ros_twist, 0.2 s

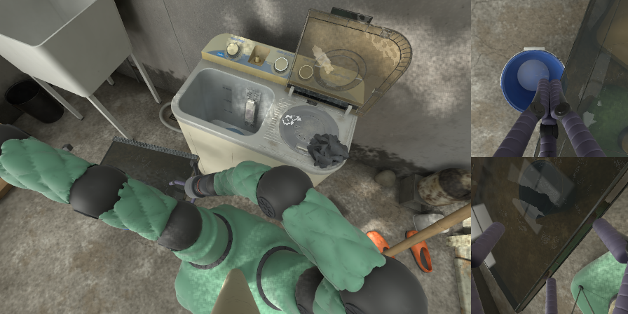R 163 329 612, -13 66 -74, 92 -20 -34, 102. L 79 725 606, 42 6 -90, 80 -49 34, 2. Camera 27 30 1459, 38 17 -91, 41 -91 0

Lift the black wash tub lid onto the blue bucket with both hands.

right_twist: {linear: {x: -0.006, y: 0.029, z: -0.237}, angular: {x: -0.02, y: -0.01, z: 0.19}}
right_gripper: {position: 0.102}
left_twist: {linear: {x: -0.073, y: 0.016, z: -0.225}, angular: {x: 0.02, y: 0.17, z: 0.17}}
left_gripper: {position: 0.000}
